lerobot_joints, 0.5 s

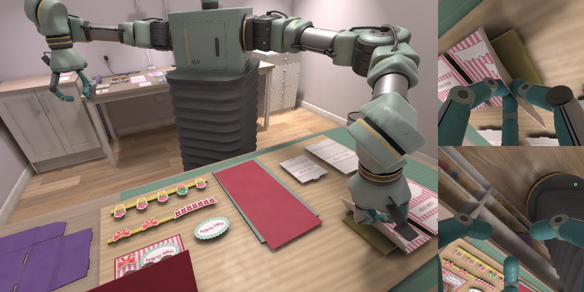R joints 105 59 -90 117 -119 121 46, 420 -299 248, 0 0 -100, -87 50 0, 44, tips 0 -30 133, 26 15 132, -25 15 132. L joints 85 57 -100 68 -135 113 -69, 481 539 68, -25 24 -94, 67 -66 -35, 0, tips 0 8 146, 7 -5 144, -6 -5 145. Torso joints 382. Base. Camera 882 365 459, -78 -34 -53, -36 93 -6
{"right_j1.pos": 104.7, "right_j2.pos": 59.5, "right_j3.pos": -89.7, "right_j4.pos": 116.6, "right_j5.pos": -119.3, "right_j6.pos": 121.4, "right_j7.pos": 46.2, "right_grip.pos": 31, "right_thumb_x.pos": 0.0, "right_thumb_y.pos": -29.9, "right_thumb_z.pos": 132.6, "right_index_x.pos": 26.1, "right_index_y.pos": 15.0, "right_index_z.pos": 132.3, "right_middle_x.pos": -25.4, "right_middle_y.pos": 15.0, "right_middle_z.pos": 132.3, "left_j1.pos": 84.9, "left_j2.pos": 56.6, "left_j3.pos": -100.4, "left_j4.pos": 68.2, "left_j5.pos": -135.1, "left_j6.pos": 112.8, "left_j7.pos": -68.6, "left_grip.pos": 0, "left_thumb_x.pos": 0.0, "left_thumb_y.pos": 7.7, "left_thumb_z.pos": 146.0, "left_index_x.pos": 6.6, "left_index_y.pos": -4.8, "left_index_z.pos": 144.4, "left_middle_x.pos": -5.9, "left_middle_y.pos": -4.7, "left_middle_z.pos": 144.5, "t1.pos": 382.5, "forward.pos": 0.0, "left.pos": 0.0, "turn_left.pos": 0.0}

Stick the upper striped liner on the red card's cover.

{"right_j1.pos": 104.7, "right_j2.pos": 59.5, "right_j3.pos": -89.7, "right_j4.pos": 116.5, "right_j5.pos": -119.3, "right_j6.pos": 121.3, "right_j7.pos": 46.2, "right_grip.pos": 31, "right_thumb_x.pos": 0.0, "right_thumb_y.pos": -29.8, "right_thumb_z.pos": 132.2, "right_index_x.pos": 25.9, "right_index_y.pos": 15.0, "right_index_z.pos": 131.9, "right_middle_x.pos": -25.8, "right_middle_y.pos": 15.0, "right_middle_z.pos": 131.9, "left_j1.pos": 101.0, "left_j2.pos": 58.1, "left_j3.pos": -106.7, "left_j4.pos": 74.8, "left_j5.pos": -137.9, "left_j6.pos": 127.7, "left_j7.pos": -75.0, "left_grip.pos": 0, "left_thumb_x.pos": 0.0, "left_thumb_y.pos": 1.0, "left_thumb_z.pos": 142.5, "left_index_x.pos": 2.2, "left_index_y.pos": -1.4, "left_index_z.pos": 141.6, "left_middle_x.pos": -1.4, "left_middle_y.pos": -0.8, "left_middle_z.pos": 141.8, "t1.pos": 382.5, "forward.pos": 0.0, "left.pos": 0.1, "turn_left.pos": 0.0}
